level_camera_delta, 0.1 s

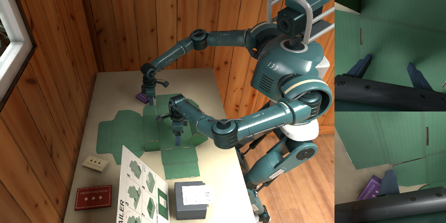R -102 1006 1138, 1 100 0, 9 0 -100, 0. L 29 1008 901, -1 100 0, -5 0 100, 86. Base. Camera 1023, -1 69 73, 100 2 0

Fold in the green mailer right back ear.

R498480490499500500500 L503515498498501499501 B500500500
